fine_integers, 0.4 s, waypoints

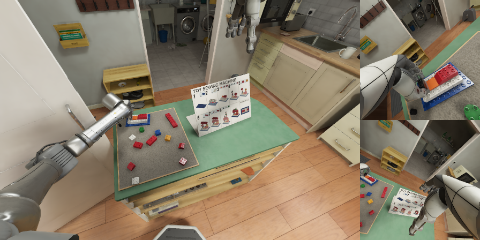R 584 -145 590, 0 0 -100, 99 16 0, 104, tips 9 -10 133, 25 112 135, 6 113 135, -11 113 131. L 770 359 73, 2 -2 -100, -99 -16 -1, 26, tips 15 -28 134, 26 -70 135, 7 -71 135, -11 -47 60. Base. Camera 134 3 736, 67 3 -74, 4 -100 0
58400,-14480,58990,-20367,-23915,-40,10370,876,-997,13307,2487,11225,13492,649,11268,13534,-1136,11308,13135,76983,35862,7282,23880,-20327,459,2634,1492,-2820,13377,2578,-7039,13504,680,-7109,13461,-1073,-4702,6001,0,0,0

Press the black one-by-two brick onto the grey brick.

58529,-14413,58968,-20371,-23920,-36,10370,876,-994,13308,2491,11222,13493,654,11266,13535,-1140,11306,13135,77041,35904,7435,23874,-20323,450,2927,1476,-2630,13385,2598,-7239,13503,680,-7298,13472,-1072,-4641,6013,6,0,3
